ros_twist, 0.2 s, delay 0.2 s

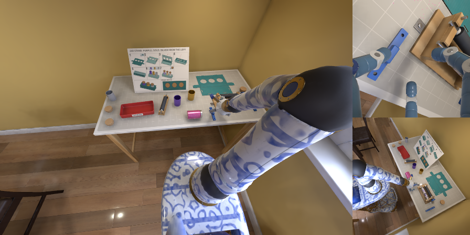R 469 -167 63, 57 -12 -81, 15 -96 25, 65, tips 0 -40 147, 35 20 146, -35 20 146. Base. Camera 12 145 644, 58 -5 -82, -9 -100 0

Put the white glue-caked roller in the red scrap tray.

twist: {linear: {x: 0.013, y: -0.062, z: 0.022}, angular: {x: -0.43, y: -0.56, z: 0.72}}
gripper: {position: 0.064}
thumb: {thumb_x: 0.000, thumb_y: 0.000, thumb_z: 0.000}
index: {index_x: 0.000, index_y: 0.000, index_z: 0.000}
middle: {middle_x: 0.000, middle_y: 0.000, middle_z: 0.000}
cmd_vel: {linear: {x: 0.000, y: 0.000}, angular: {z: 0.00}}
